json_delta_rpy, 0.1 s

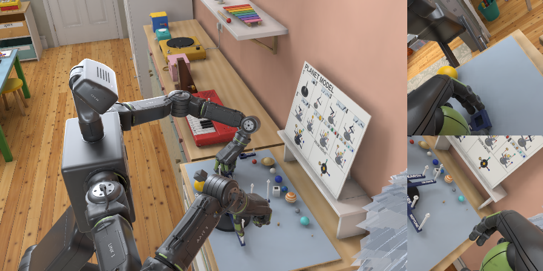R 393 -319 1016, 1 0 -100, 90 43 1, 43, tips 15 18 124, 23 76 126, 6 75 125, -10 40 66, -21 39 59. L 468 182 808, 3 1 -100, 99 17 3, 27, tips 15 -23 125, 25 -63 126, 6 -68 126, -10 -40 66, -21 -39 60. Base. Camera 139 -1040 1802, 17 82 -54, 97 -23 -5

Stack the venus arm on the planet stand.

{"right": {"position": {"x": -0.4, "y": 0.1, "z": 0.2}}, "left": {"position": {"x": 0.2, "y": -0.4, "z": 4.1}, "grip": 0.10, "thumb": {"thumb_x": 0.7, "thumb_y": -6.9, "thumb_z": -1.9}, "index": {"index_x": 0.1, "index_y": 1.7, "index_z": -1.0}, "middle": {"middle_x": 0.0, "middle_y": 3.0, "middle_z": -1.0}, "ring": {"ring_x": 0.0, "ring_y": 0.0, "ring_z": -2.0}, "little": {"little_x": -0.2, "little_y": 0.0, "little_z": -2.1}}}
